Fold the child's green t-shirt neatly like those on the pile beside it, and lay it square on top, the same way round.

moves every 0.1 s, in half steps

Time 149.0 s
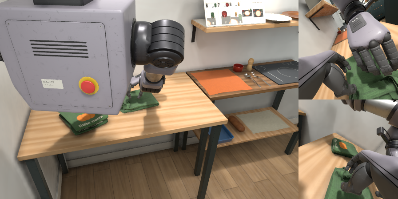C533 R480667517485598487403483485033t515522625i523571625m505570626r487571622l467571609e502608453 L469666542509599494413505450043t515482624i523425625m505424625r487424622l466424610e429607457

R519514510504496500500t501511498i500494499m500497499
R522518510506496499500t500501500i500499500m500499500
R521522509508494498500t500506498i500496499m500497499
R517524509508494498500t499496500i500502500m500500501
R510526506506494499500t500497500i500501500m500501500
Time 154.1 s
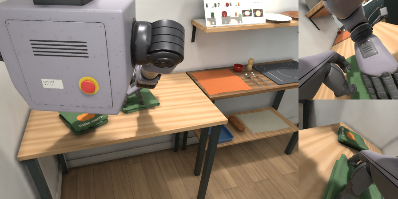C533 R477681518499600495402498478096t516488623i526606624m505607625r484607622l460602603e497604456 L469666542510599494413505450043t515482624i523425625m505424625r487424622l466424610e429607457

R492500498t499502501
R492500498500500500500
R492500498t499503501
hold
hold
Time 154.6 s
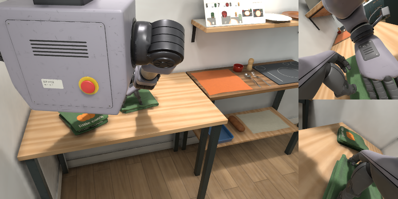C533 R475681518499600495402498478096t515489623i526606624m505607625r484607622l460602603e496605455 L468666542509599494413505450043t515482624i523425625m505424625r487424622l466424610e429607457

hold
hold
R499502498t500502500
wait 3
Rt501502500
hold
hold
Rt501502501
hold
Rt500502500
R500500500t500502500
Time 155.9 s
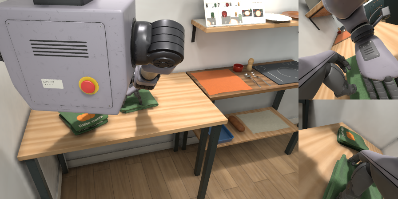C533 R475681518499600495402498478096t516490623i526606624m505607625r484607622l460602603e496605455 L468666542509599494413505450043t515482624i523425625m505424625r487424622l466424610e429607457

R500496500
R500490500t500502501
R499484498
R500478500
R500474500t500497500
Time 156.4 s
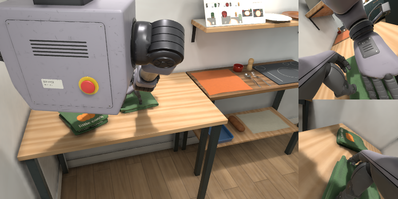C533 R475678517499600495402498478096t516492624i526606624m505607625r484607622l460602603e495607453 L468666542509599494413505450043t515482624i523425625m505424625r487424622l466424610e429607457

R501472502498504501500t499496499
R503472501496508505500
R507470500493510508500
R512472500493512508500
R515474498492512507500
